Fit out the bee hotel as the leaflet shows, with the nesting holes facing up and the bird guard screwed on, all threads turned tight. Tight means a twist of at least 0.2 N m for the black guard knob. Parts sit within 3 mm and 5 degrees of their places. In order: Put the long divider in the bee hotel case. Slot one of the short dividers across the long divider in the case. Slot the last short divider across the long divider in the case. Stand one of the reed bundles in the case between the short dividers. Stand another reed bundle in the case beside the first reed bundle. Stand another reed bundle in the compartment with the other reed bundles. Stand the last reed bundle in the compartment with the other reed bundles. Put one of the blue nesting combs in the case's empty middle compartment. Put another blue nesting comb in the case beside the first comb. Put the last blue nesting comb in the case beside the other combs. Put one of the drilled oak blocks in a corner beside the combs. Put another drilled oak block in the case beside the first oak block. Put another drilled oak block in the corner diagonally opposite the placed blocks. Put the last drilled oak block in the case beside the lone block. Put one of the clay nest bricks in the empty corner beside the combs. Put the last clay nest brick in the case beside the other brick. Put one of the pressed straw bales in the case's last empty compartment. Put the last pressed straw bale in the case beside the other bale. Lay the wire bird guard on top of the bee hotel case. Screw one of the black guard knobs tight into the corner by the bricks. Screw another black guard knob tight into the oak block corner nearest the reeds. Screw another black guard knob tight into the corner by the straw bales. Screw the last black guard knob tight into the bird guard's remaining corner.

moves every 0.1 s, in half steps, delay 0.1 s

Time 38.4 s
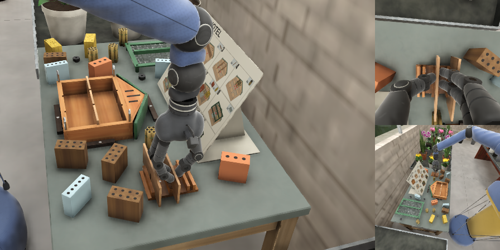C537 R502670433495600496405494469004t500486677i515512679m485513678e422526393

Rt500501500i500498499m500499500
Rt500510495i500492496m500494497
Rt500521490i500485494m500488494
R498492500t500526486i500480491m500482491
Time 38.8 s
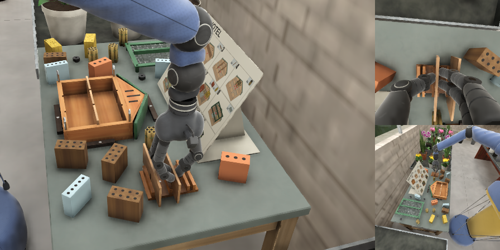C537 R502670434495600496405494469002t500487676i515510678m485511678e422526393

R496474501
R497452503
R491426508500506500500
R483410514500512500500
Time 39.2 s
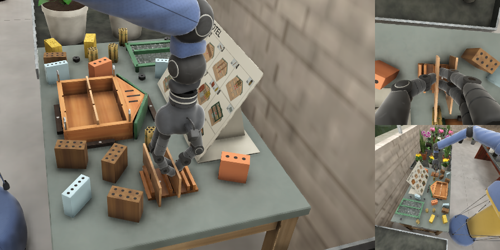C537 R502663434495600496405495469000t500488676i515510678m485510677e420525391

R471408529500524500500
R456420542498536502500
R441438558499544504500e490488490
R432456566500548502500e488492492
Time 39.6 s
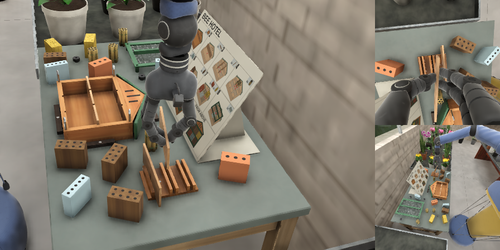C537 R495645440496600497401495490000t500488676i515510678m485510677e414522385

R425474571500548502500
R423486572501548504500
R421492572499550504500
R422496574498550502500
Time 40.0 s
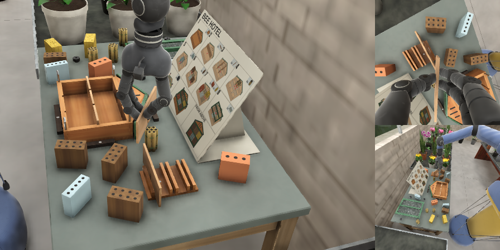C537 R480641455495600499403495526000t500488676i515510678m485510677e411521382

R424498574500548502500
R422498574501550504500e505500505
R422498572501550504500e510496508
R424496574500548502500
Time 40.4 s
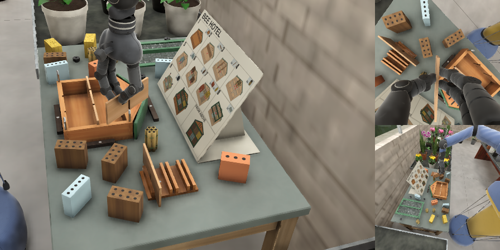C537 R464641470494600500419495559000t500488676i515510678m485510677e412521383

R424500574500548502500
R423504572500548502500
R423508570500548502500
R427512569500546502500e526502525
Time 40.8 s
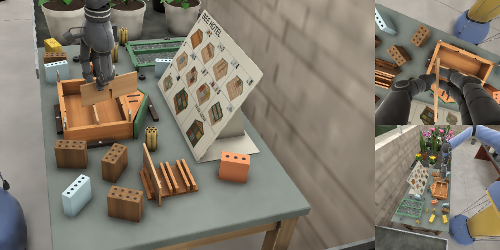C537 R448641485495600502446496584000t500488676i515510678m485510677e416522387

R437524559500538502500e528502527
R450532545502528502500
R471536527502516500500
R488530509
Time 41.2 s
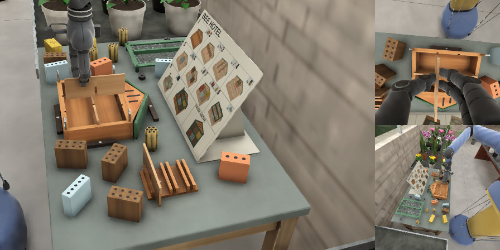C537 R436648497495600504469495595000t500488676i515510678m485510677e422522393

R494516501
Rt500523488m500482491
hold
hold
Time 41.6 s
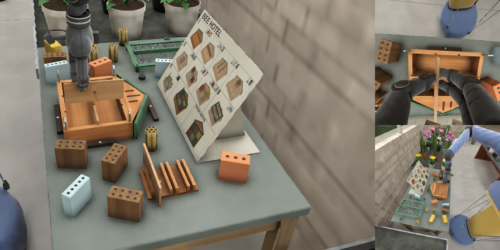C537 R435651497496600504470495595000t500488676i515510678m485510677e423524395

R498498500500500502500
R498502498501502504500
R497504495501502504500
R497502495501500504500
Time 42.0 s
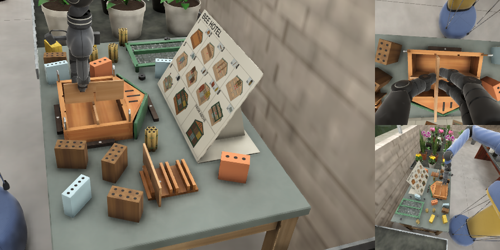C537 R435652497494600505471494595000t500488676i515510678m485510677e423524394

R497502497501500504500
R496506499
R496508501
R496508501
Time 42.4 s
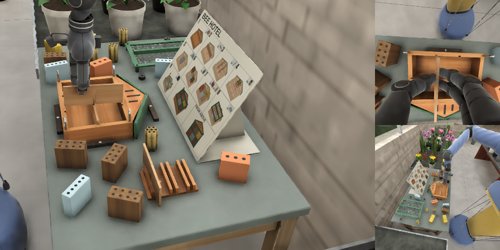C537 R435654496491599505471493595000t500488676i515510678m485510677e423525394

R496508501
R496508501
R498506500
R498506500
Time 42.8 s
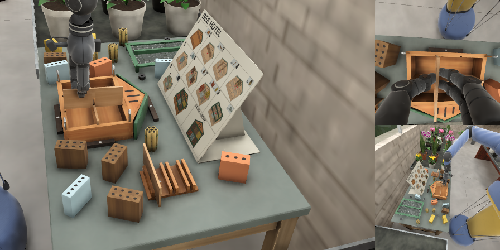C537 R435656496491599505471493595000t500488676i515510678m485510677e423526394

R498504502
R500502502
R500502502
R498506502
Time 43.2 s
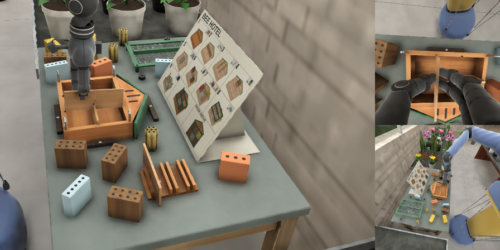C537 R435657496491599505471493595000t500488676i515510678m485510677e423527395

R496508501502500498500
R496508499501500496500
R494506499501500494500
R494508501503500493500
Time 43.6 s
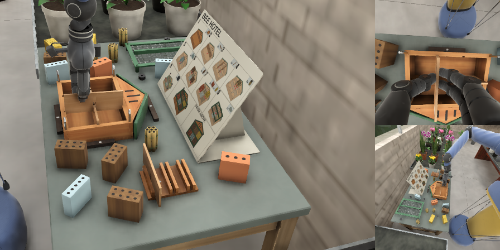C537 R435660496493600505471493595000t500488676i515510678m485510677e423527395

R494508499503500493500
R494508499501500494500
R496508501
R496510501
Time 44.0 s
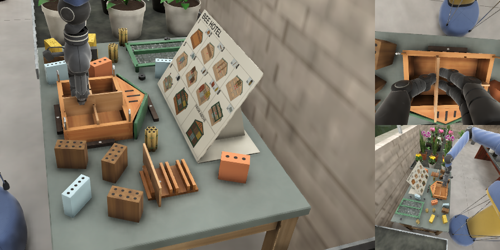C537 R434662496497600507470493595000t500488676i515510678m485510677e422529393

R496508501
R498508500e499500496
R498508500e500500498
R496508501e500502498
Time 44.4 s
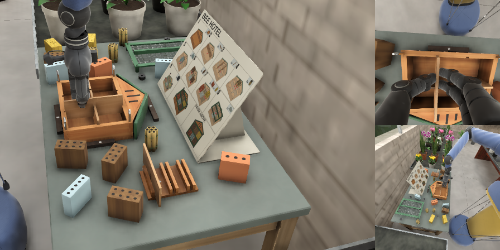C537 R434665496497600507470493595000t500488676i515510678m485510677e423529394

R496508501e500502498
R498510500e500504500
R498508500
R496508501
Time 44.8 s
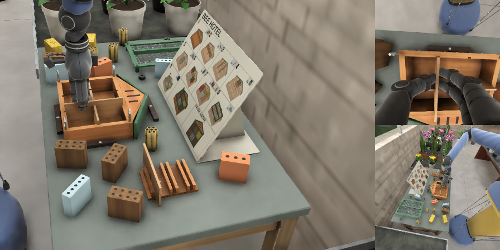C537 R434667496497600507470493595000t500488676i515510678m485510677e423530395

R496508501
R498508500
R498506500
hold
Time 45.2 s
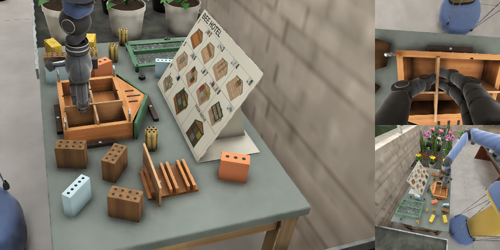C537 R434669496497600507470493595000t500488676i515510678m485510677e424530395

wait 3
R498498500m500481491
R498498498
R500498498
hold
hold
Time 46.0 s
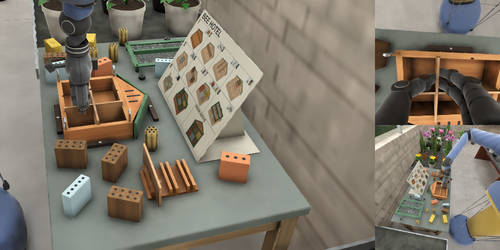C537 R434670496497600507470493595000t500488676i515510678m485510677e424531395

hold
R498500498t500513494i500489496m500489495
Rt500501500i500499500m500499500
Rt500499500i500501500m500501500
Rt500497500i500502500m500502500
R498498500t500496499i500503499m500503499
R498492500t500492500i500508500m500507500
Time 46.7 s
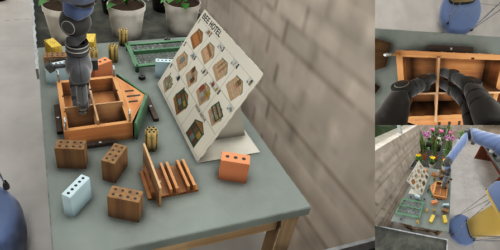C537 R434670495497600507470493595004t500486676i515513678m485513678e424531395

R498474500i500509500m500508500
R500456498i500506500m500505500
R519450475500490500500i500502500m500502500
R542454450500478500500
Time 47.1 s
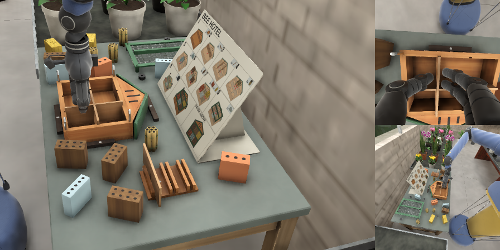C537 R435665495497600507470493595019t500479676i515521678m485520678e422529393

R558466430500462500500e455486454
R564480425500450500500e464488465
R567490420500442498500e469492472
R567494422500440498500e477494478
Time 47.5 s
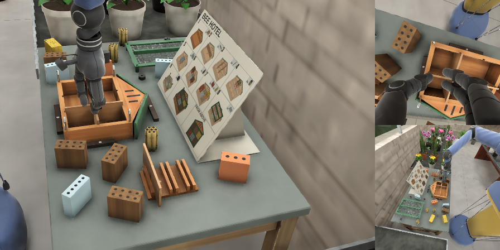C537 R446658481496600506447492584020t500478676i515521678m485520678e414526385

R567496422500440498500
R567496420500438498500
R566496418499438496500
R567496420499438496500
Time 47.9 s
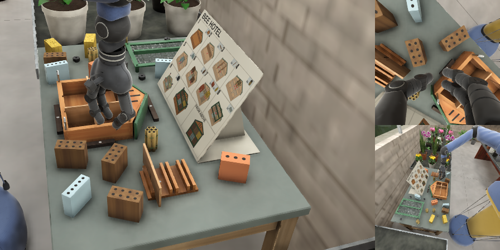C537 R462658464493600504415492552020t500478676i515521678m485520678e409525381

R565498422497438497500
R567498422497438497500e510492506
R567498422499440496500e510492508
R565498424499442496500e512496510
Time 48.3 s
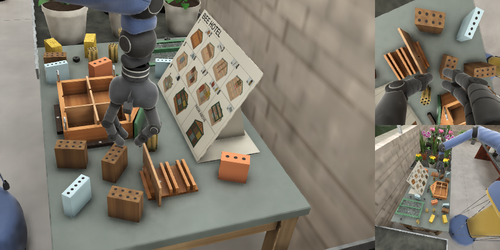C537 R477658446493600501401493508020t500478676i515521678m485520678e408525380

R555502431500452498500e513500514
R543506444500464498500e515500513
R527512465497478497500
R513516485
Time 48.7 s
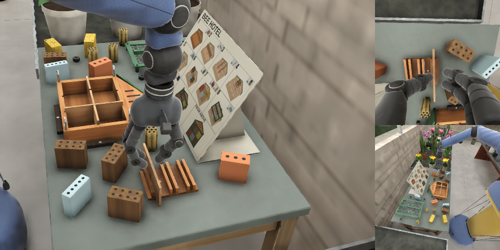C537 R489660431493600500404493473020t500478676i515521678m485520678e410524382

R501512496
hold
hold
hold
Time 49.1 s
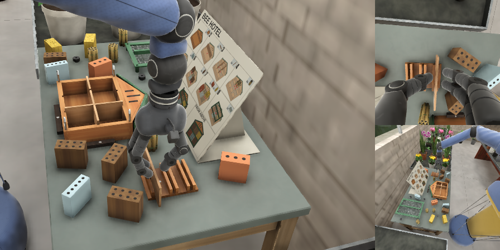C537 R492662429494600498405494469020t500478676i515521678m485520678e411525383

hold
hold
R498496502
hold
R497496503
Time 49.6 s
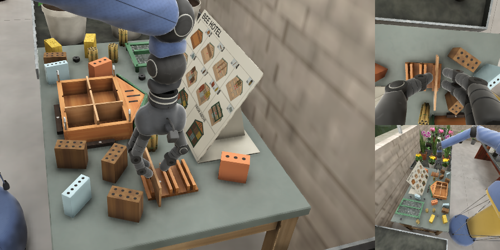C537 R492662429495600498405494469020t500478676i515521678m485520678e411525383

hold
hold
R497504503t500503500i500496500m500497500
R497514505498500500500i500495500m500496500
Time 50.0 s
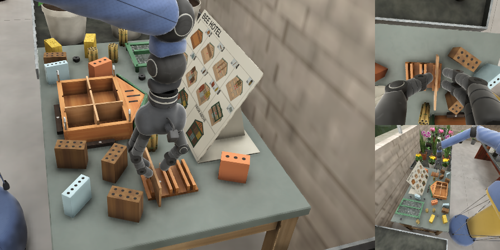C537 R492662429495600498405494469020t500478676i515521678m485520678e411525383

R497524503t500504500i500495500
R498528500t500504501i500495500m500496501
R498522500i500495500m500496501
R496512501t500504500i500495500m500495500
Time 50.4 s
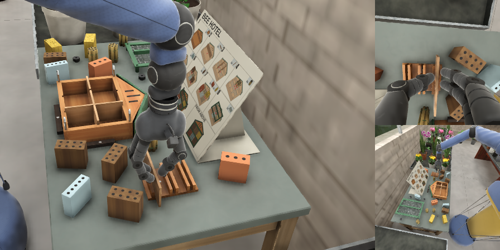C537 R492668430494600497405493469011t500482676i515515678m485517678e414526385

R496504501t500505500i500495500m500494500
Rt500505500i500495500m500494500
Rt500499500i500499500m500494500
Rt500509496i500492497m500493497
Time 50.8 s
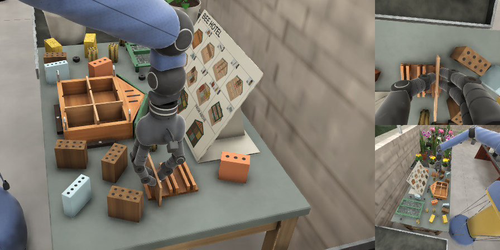C537 R492670430494600497405494469003t500486677i515511679m485512679e414526386

Rt500519490i500486493m500487493
Rt500527485i500481490m500482490
R496492501t500525486
R496474501t500525487i500481491m500481491
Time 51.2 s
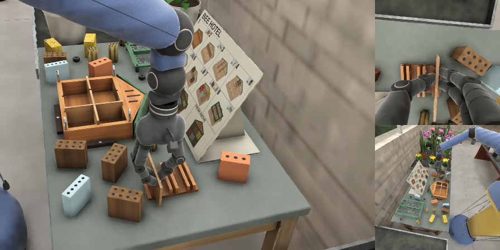C537 R492670430494600497405494469000t500487676i515510678m485510678e414526386

R497452503
R491428508500502500500
R487410517500506500500
R475408534500516500500
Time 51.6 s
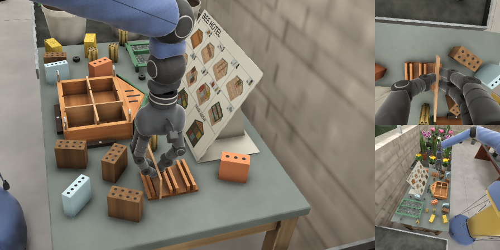C537 R491661430495600497405494470000t500488676i515510678m485510678e411525382

R462418551498524502500
R449438568498534502500
R444456580498542502500e503490503
R437474585499546504500e510488506
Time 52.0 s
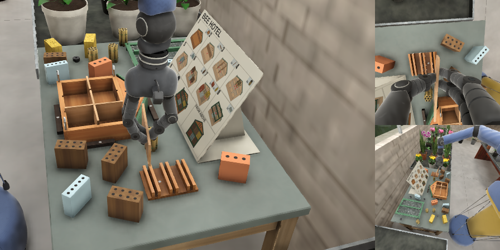C537 R484644440495600498401495486000t500488676i515510678m485510678e406523379

R435486588501548504500
R435494588501548504500
R434496590501548504500
R433498588500548502500
